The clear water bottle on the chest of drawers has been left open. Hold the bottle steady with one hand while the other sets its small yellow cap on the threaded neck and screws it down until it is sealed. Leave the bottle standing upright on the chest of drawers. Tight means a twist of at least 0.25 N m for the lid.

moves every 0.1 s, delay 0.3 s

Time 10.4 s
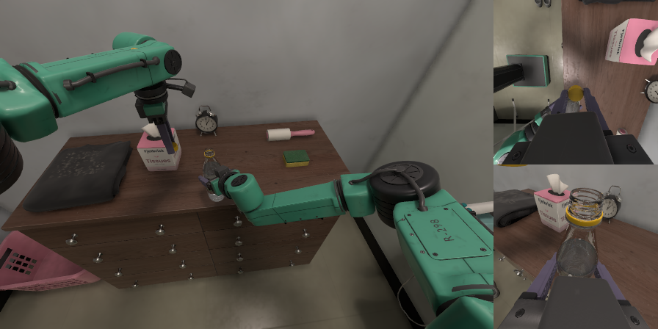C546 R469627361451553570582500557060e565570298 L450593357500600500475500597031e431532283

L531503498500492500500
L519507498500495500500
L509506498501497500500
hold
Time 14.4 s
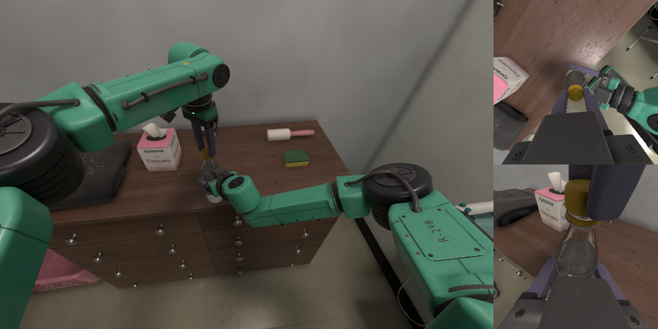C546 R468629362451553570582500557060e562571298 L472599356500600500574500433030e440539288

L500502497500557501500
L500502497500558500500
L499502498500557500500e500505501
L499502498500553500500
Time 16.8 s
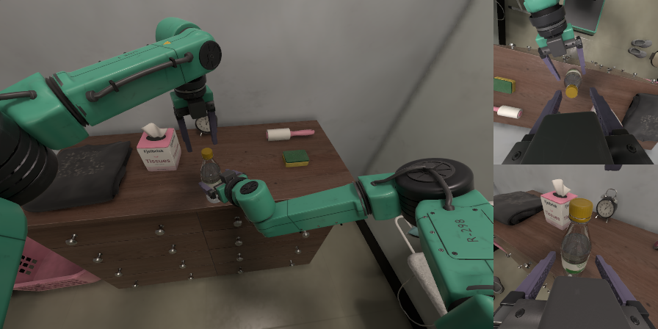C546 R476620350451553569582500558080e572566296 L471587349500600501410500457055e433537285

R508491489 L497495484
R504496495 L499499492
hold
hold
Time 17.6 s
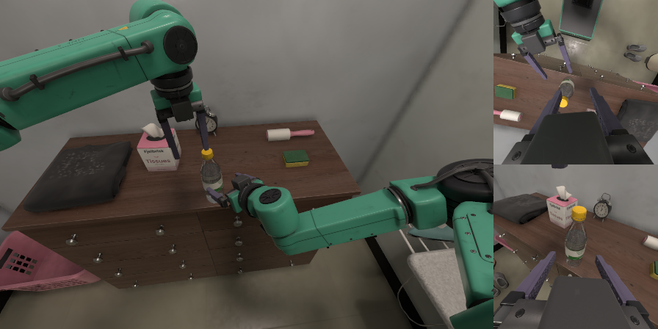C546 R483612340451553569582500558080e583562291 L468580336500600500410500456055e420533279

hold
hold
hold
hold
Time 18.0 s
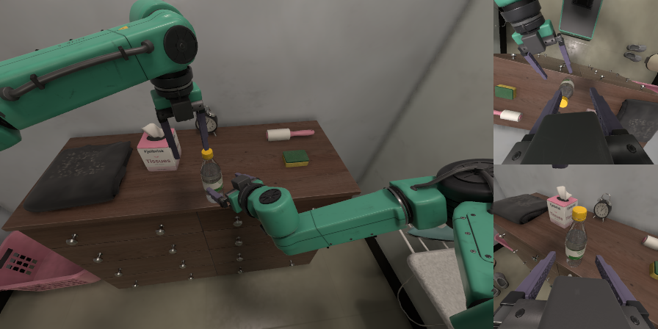C546 R483612340451553569582500558080e583562291 L468580336500600500410500456055e421533279

hold
hold
hold
hold
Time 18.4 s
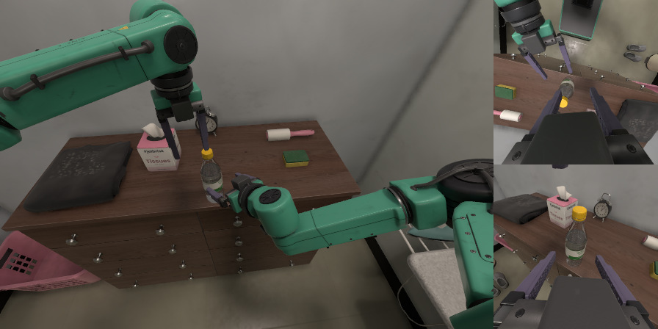C546 R483612340451553569582500558080e583562291 L468580336500600500410500456055e421533279

done
